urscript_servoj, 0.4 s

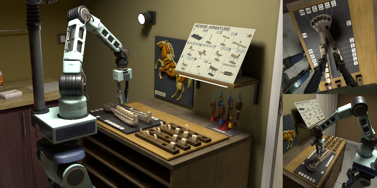R joints -56 30 -38 110 23 46 94, 450 196 142, 4 0 -100, 100 3 4, 28. Torso joints 408. Base. Camera -711 -1538 767, 57 77 -27, 80 -60 1
servoj([-0.9772, 0.5174, -0.6578, 1.9248, 0.4098, 0.7982, 1.6418])
rq_move(204)
set_torso([0.408])
set_base([0.000, 0.000, 0.0000])

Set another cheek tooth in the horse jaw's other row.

servoj([-0.7694, 0.4876, -0.6677, 1.9724, 0.4012, 0.7856, 1.4169])
